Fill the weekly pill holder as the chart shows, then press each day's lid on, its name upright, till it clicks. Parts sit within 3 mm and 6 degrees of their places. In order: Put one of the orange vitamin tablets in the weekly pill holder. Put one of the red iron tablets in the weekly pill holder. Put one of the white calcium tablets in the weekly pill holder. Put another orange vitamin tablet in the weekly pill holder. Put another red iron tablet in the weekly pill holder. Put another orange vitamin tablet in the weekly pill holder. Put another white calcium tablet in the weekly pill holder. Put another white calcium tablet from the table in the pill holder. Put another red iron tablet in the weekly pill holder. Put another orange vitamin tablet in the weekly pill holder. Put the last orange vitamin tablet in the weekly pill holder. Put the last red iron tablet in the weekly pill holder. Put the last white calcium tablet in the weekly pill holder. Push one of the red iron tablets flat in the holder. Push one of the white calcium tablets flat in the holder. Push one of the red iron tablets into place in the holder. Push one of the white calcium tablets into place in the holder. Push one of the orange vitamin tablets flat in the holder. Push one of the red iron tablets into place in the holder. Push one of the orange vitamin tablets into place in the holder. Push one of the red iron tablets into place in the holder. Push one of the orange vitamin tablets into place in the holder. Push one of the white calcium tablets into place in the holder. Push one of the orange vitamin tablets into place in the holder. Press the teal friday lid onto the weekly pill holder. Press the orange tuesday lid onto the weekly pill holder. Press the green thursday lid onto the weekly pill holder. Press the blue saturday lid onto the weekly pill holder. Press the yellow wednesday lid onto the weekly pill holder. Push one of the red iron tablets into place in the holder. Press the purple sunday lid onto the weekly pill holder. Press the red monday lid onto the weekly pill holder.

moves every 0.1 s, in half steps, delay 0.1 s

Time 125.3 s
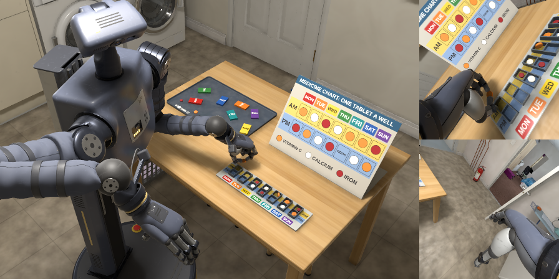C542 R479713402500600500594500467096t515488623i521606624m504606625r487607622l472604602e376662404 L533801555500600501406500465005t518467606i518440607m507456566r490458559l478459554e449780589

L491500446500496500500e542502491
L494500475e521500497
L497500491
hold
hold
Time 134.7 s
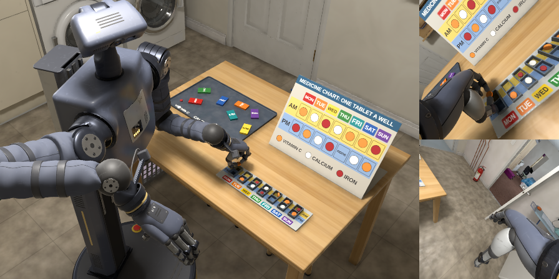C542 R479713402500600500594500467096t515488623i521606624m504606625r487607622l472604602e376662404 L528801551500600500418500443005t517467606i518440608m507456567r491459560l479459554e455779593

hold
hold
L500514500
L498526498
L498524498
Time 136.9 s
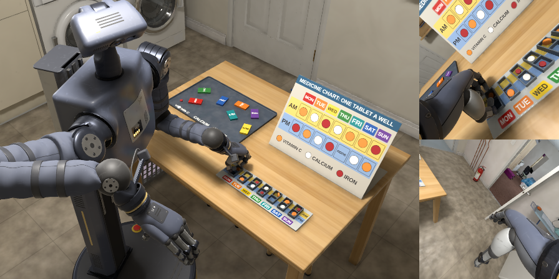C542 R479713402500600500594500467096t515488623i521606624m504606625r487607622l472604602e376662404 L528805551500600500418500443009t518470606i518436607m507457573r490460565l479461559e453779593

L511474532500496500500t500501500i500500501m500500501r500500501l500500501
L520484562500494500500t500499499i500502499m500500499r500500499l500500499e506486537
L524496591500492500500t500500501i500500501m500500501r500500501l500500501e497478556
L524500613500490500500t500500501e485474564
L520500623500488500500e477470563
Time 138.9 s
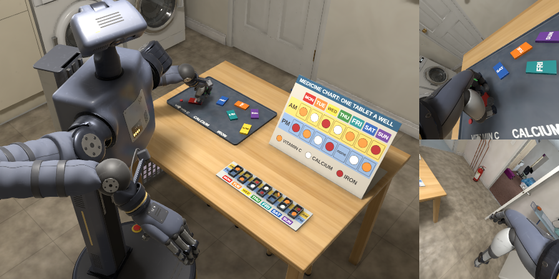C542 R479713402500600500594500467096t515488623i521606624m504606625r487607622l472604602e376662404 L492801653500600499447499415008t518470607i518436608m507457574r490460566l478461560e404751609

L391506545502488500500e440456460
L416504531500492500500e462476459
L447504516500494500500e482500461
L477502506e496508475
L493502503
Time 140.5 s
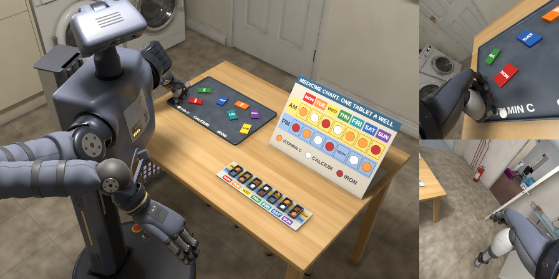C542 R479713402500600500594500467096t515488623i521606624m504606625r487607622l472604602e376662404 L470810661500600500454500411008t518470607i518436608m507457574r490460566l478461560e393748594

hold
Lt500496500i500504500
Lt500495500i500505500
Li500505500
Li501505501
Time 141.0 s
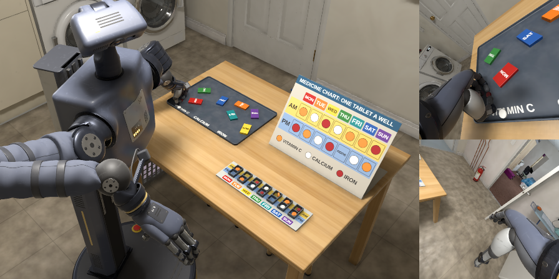C542 R479713402500600500594500467096t515488623i521606624m504606625r487607622l472604602e376662404 L470810661500600500454500411003t518466607i518440608m507457574r490460566l478461560e393748594

Lt500502499i500501499
Lt500500498i500502498m500500497r500500497l501500498
Li500501498
Lt500497499i500502500m500500497r500500497l501500497
Lm500500497r500500497
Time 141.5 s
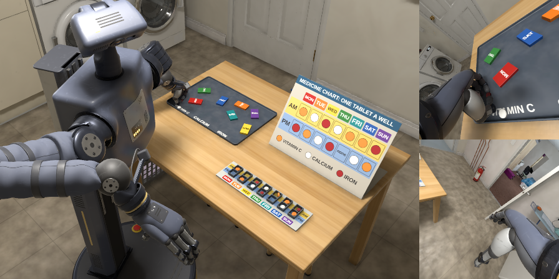C542 R479713402500600500594500467096t515488623i521606624m504606625r487607622l472604602e376662404 L470811661500600500454500411002t518466605i519442607m507457572r490460564l479461558e393749594

Lm500500497r500500497l500500498
Lt500497499i500503499m500500497r500500497l500500498
Lm500500497r500499498l500500498
L500500500m500499498r500499498l500499498
L500498500
L500492500r500499499
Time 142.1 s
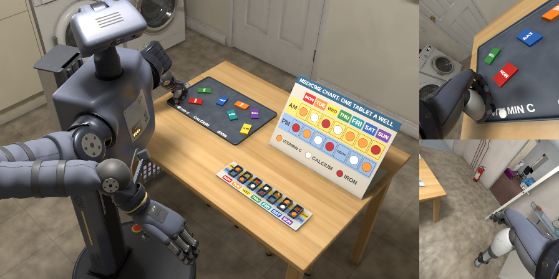C542 R479713402500600500594500467096t515488623i521606624m504606625r487607622l472604602e376662404 L470810661500600500454500411002t518466606i518442607m507456567r490459560l478460554e393748594

L502484500500502500500r500499500
L515476496500508500500i500502499m500500501
L532470489500516500500r500500501l501500501
L563466476500530500500
L587468464500544500500
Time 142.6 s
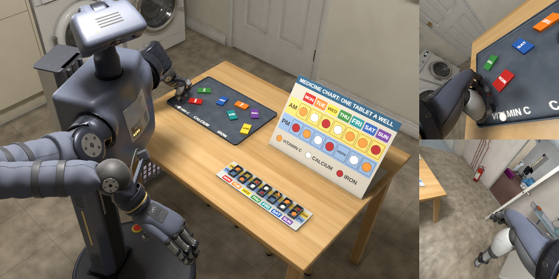C542 R479713402500600500594500467096t515488623i521606624m504606625r487607622l472604602e376662404 L475805659500600500447500415002t517466606i518443607m507456567r490458560l479459554e392746597

L603478452500554500500
L609492441498558500500e544502568
L608498433498560500500e558536540
L605498426500560500500e568560517
L598498419500560500500e567542525
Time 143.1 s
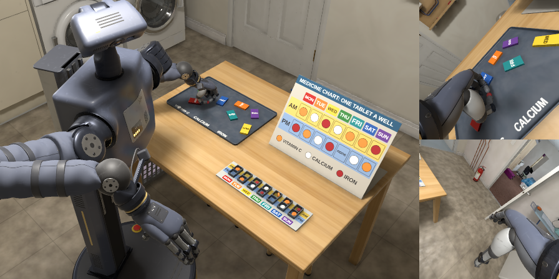C542 R479713402500600500594500467096t515488623i521606624m504606625r487607622l472604602e376662404 L503801644500600500412499453002t518466606i518442607m507456567r490459560l479459555e402747613

L588500409500562500500
L575500399500562498500
L563500391498560498500t501497499i501503499
L546500382498560500500l500500499
L531500375498560500500m500500499r500500499
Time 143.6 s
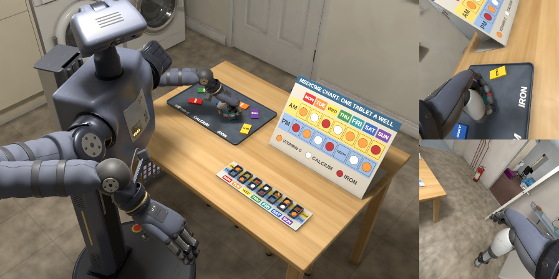C542 R479713402500600500594500467096t515488623i521606624m504606625r487607622l472604602e376662404 L524801618500600500400500509002t518466606i519442608m507456567r490459560l479459555e419751623

L517500373498560500500
L505500373500560500500
L495500371500560500500
L489500370498560500500
L483500371498560502500e577508513
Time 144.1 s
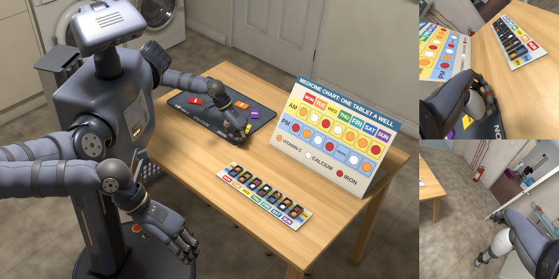C542 R479713402500600500594500467096t515488623i521606624m504606625r487607622l472604602e376662404 L527801587500600501417499556002t518466606i519442608m507456567r490459559l479459554e435750633

L480500373498560502500e585516502
L484500376498558500500e593524489
L491500383498554500500e595530475
L500500411498542502500e580528471
L509500445498528502500
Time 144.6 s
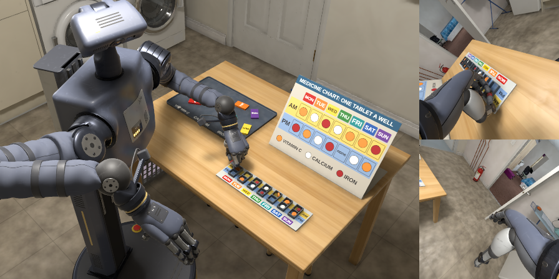C542 R479713402500600500594500467096t515488623i521606624m504606625r487607622l472604602e376662404 L523801551500600501463499593002t518466606i519442608m507456567r490459559l479459554e459755632

L508500473498514500500
L504498490498504500500
hold
hold
hold
L498514500
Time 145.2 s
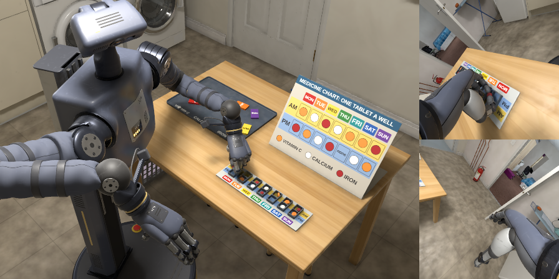C542 R479713402500600500594500467096t515488623i521606624m504606625r487607622l472604602e376662404 L524801546500600500471500596002t518466606i519442608m507456567r490459559l479459554e467758628

L498526502
L498526502
L500518500t500498499
Lt500499500i500501500
L500502500t500501500i500499500
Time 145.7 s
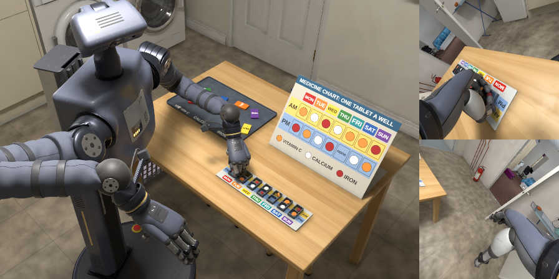C542 R479713402500600500594500467096t515488623i521606624m504606625r487607622l472604602e376662404 L524806546500600500471500596002t518466606i519442608m507456567r490459559l479459554e466758627

Lt500502500i500497500
Lt500504500i500496500
Lt500503500i499495500m500500502r500500502l500500502
Lm500501505r500502503
Lm500500505r500502503l500500503
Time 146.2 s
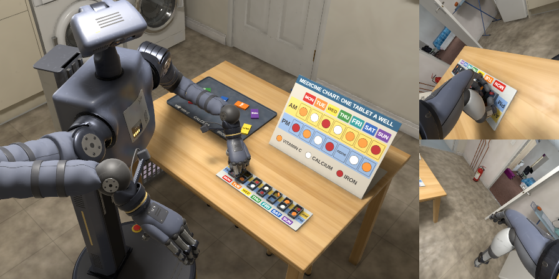C542 R479713402500600500594500467096t515488623i521606624m504606625r487607622l472604602e376662404 L524806546500600500471500596007t518469606i519439608m507456567r490459560l479459554e465759627

Lm500500505r500501503
Ll500500502
Lr500500502
Lr500500502
Lm499500501l500501501
L500498500t499502500i499498500l501501502
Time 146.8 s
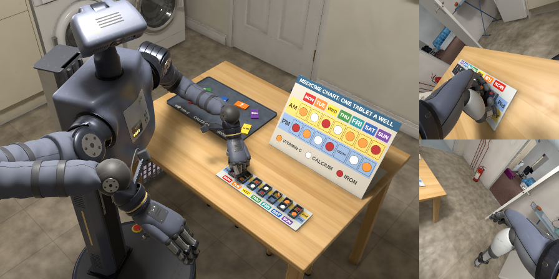C542 R479713402500600500594500467096t515488623i521606624m504606625r487607622l472604602e376662404 L524806546500600500471500596009t518470606i518437608m507456573r490460565l478460558e465759627

L500492500r500499501
L502484502
L502478514500498500500
L503474531500496500500
L502482561500494500500e475462539
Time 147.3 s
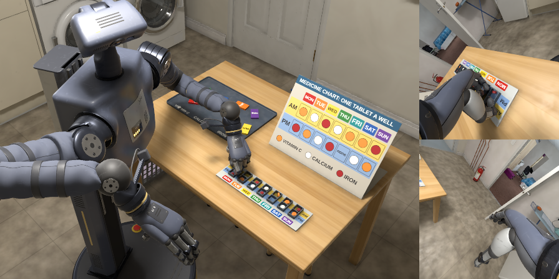C542 R479713402500600500594500467096t515488623i521606624m504606625r487607622l472604602e376662404 L524802548500600500470500595011t517471606i517435608m506456574r491460566l479461560e466757629

L504494590500490500500e458450548
L498502609500488502500e443440549
L495502619500486500500e434442542
L488500622500486500500e424452528
L480500620502486500500e420462515
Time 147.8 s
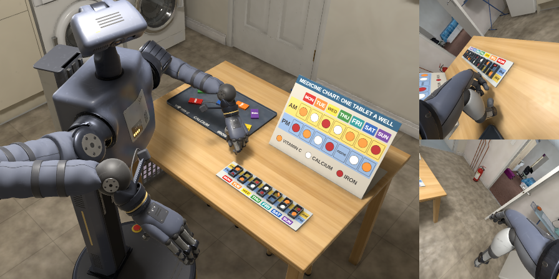C542 R479713402500600500594500467096t515488623i521606624m504606625r487607622l472604602e376662404 L524801575500600499460501592011t517471606i517435608m506456574r491460566l479461560e454744640

L470500619502486500500e417474501
L463502616502486500500e408502479
L453502614502486500500e406528454
L445502611502486502500e413544437
L436502603500488502500e424546431
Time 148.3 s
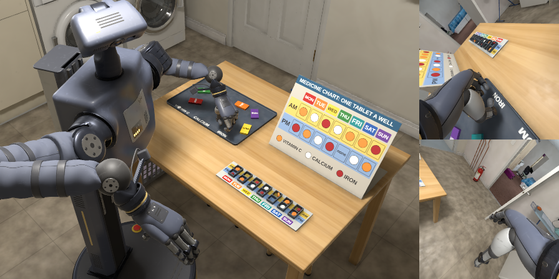C542 R479713402500600500594500467096t515488623i521606624m504606625r487607622l472604602e376662404 L514800607501600500449500586011t517472606i517435608m506456574r491460566l479461560e430741637

L429502598500488500500e436540433
L420504590500486502500e443524442
L415504585502486502500e452520446
L408506580502486502500e460518447
L405506574500486502500e466516450
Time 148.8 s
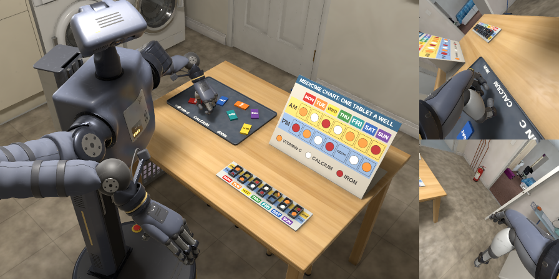C542 R479713402500600500594500467096t515488623i521606624m504606625r487607622l472604602e376662404 L494800632501600500438500579011t517472606i517435608m506456574r491460566l479461560e412749621

L402508567500488502500e465502464
L405508557500488502500
L426508541500490502500
L453506525
L478504511500498502500
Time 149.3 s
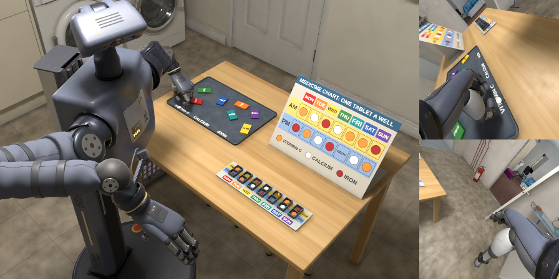C542 R479713402500600500594500467096t515488623i521606624m504606625r487607622l472604602e376662404 L471802647500600500430500571011t517472606i517435608m506456574r491460566l479461560e403748612

L493502503
hold
hold
hold
L500518498500496500500
L500536498500492500500
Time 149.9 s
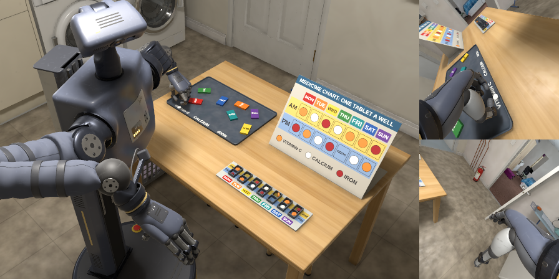C542 R479713402500600500594500467096t515488623i521606624m504606625r487607622l472604602e376662404 L469802648500600500429500571011t517472606i517435608m506456574r491460566l479461560e402748612

L500538498
L500528500
L500518500
L500512500
hold
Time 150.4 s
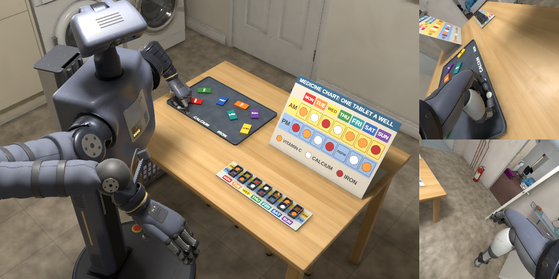C542 R479713402500600500594500467096t515488623i521606624m504606625r487607622l472604602e376662404 L469810648500600500427500569011t517472606i517435608m506456574r491460566l479461560e403751610

hold
Lt500496500i500504500
Lt500495500
Li500504501
Li500504501
Li500504501
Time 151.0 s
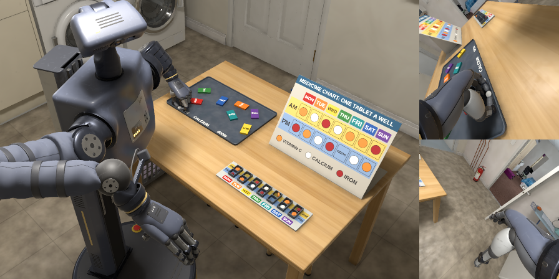C542 R479713402500600500594500467096t515488623i521606624m504606625r487607622l472604602e376662404 L469810648500600500427500569006t517468606i518438607m506456574r491460566l479461560e404751610

Lt500502499i500501499
Lt501500498i501502498m500500497r500500497l500500498
Li500501499
Lt500497499i500503500m500500497l500500497
Lt500497500i500502500m500500497r499500497
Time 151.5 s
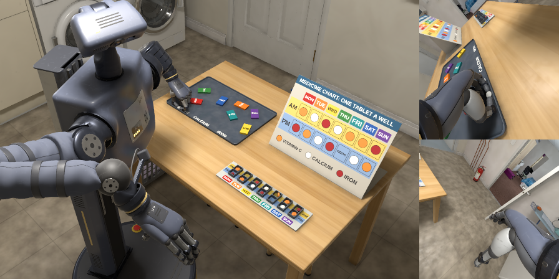C542 R479713402500600500594500467096t515488623i521606624m504606625r487607622l472604602e376662404 L469811648500600500427500569005t518468605i519440607m506456572r491460564l479460558e404751610

Lm500500497l500500498
Li500502499m500500497r500500497l500500498
L500500502t500497499m500500497r500499498l500500498
L500498500r500499498l500499498
L500492500
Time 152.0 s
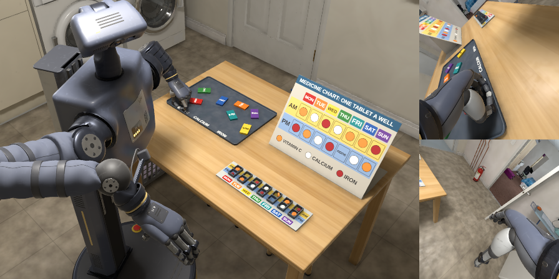C542 R479713402500600500594500467096t515488623i521606624m504606625r487607622l472604602e376662404 L469810648500600500427500569004t518467606i518440607m506456568r490460560l479460555e404751610

L502484498
L511476492
L524470480
L548466457500502500500
L569468436
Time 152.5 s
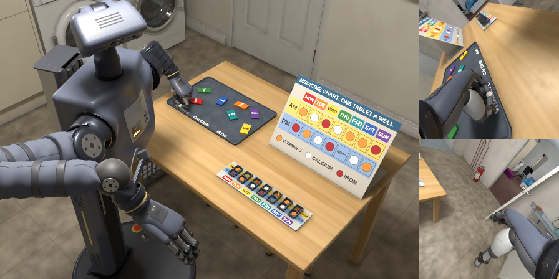C542 R479713402500600500594500467096t515488623i521606624m504606625r487607622l472604602e376662404 L471805646500600500427500569004t517467606i518440607m506456566r490459559l478459554e403750610

L582478422500502498500
L585490413500504500500
L586498409
L584500406500502498500e544538493
L583500404500502498500e548540492
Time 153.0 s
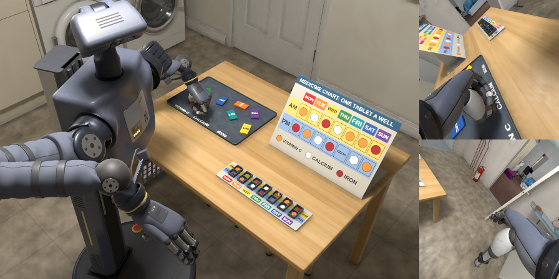C542 R479713402500600500594500467096t515488623i521606624m504606625r487607622l472604602e376662404 L493801625499600500429499570004t517467606i518440607m506456566r490459559l478459554e409755610

L579498401498504500500e554538495
L575498401e558538493
L573500401500502498500e561540488
L571500398500502498500e565540484
L570500396500504500500e572538479
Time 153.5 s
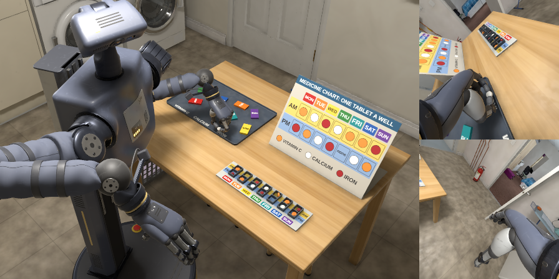C542 R479713402500600500594500467096t515488623i521606624m504606625r487607622l472604602e376662404 L514801598499600500431499572004t517467606i518440607m506456566r490459559l478459554e423766608

L566498393e574536472
L561500390498502498500e573534463
L553500387498504498500e568534456
L545500386e563530448
L533498384500502500500
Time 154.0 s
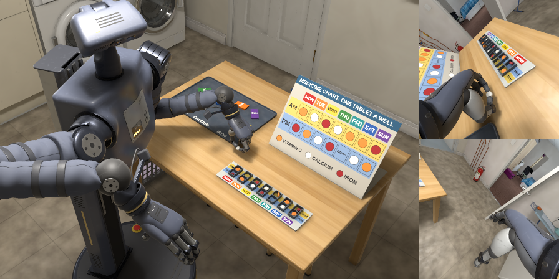C542 R479713402500600500594500467096t515488623i521606624m504606625r487607622l472604602e376662404 L531801569500600500433500574004t517467606i518440607m506456566r490459559l478459554e443776599

L522500388500502500500e548512469
L512500415e533504487
L503500446498502498500
L498500473
hold
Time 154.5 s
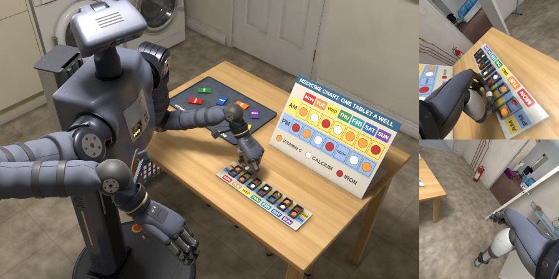C542 R479713402500600500594500467096t515488623i521606624m504606625r487607622l472604602e376662404 L537801544500600501435499576004t517467606i518440607m506456566r490459559l478459554e454779591

hold
hold
hold
L500512502
L500524502
L498526502
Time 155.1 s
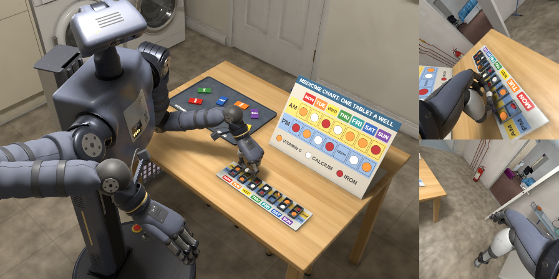C542 R479713402500600500594500467096t515488623i521606624m504606625r487607622l472604602e376662404 L537802543500600500435500576004t517467606i518440607m506456566r490459559l478459554e454779590

L500518502t500498499
L500510500t500499500i500501500
L500504500t500501500i500499500
Lt500503500i500498500
Lt500505501i499495500m500500502r500500501l500500501
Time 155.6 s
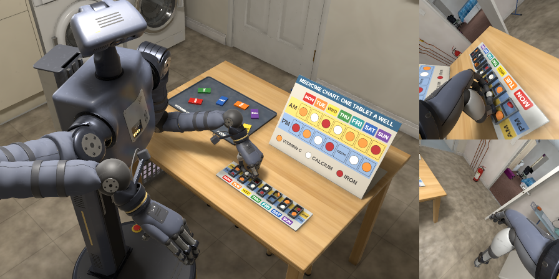C542 R479713402500600500594500467096t515488623i521606624m504606625r487607622l472604602e376662404 L537806543500600500435500576004t518467606i518440607m506456566r490459559l478459554e452779591

Lt500504500m500500505r500500503l501501503
Lm500500506r500500504l501502503
Lm500500505l501501504
Li500499500m500500502r500500502l500501502
Lm500500502r500500502l500500502
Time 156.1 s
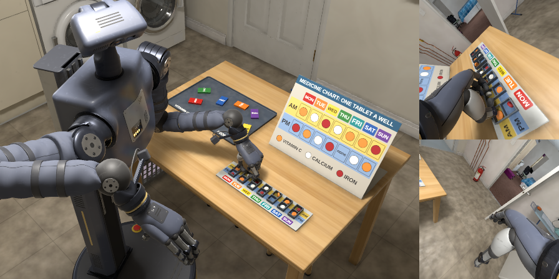C542 R479713402500600500594500467096t515488623i521606624m504606625r487607622l472604602e376662404 L536806543500600500435500576011t518472606i517435608m506457572r490459563l479461557e452779591

Lr500500502
hold
Lr500501501
L500498500
L500492500
L500482502
L499470506
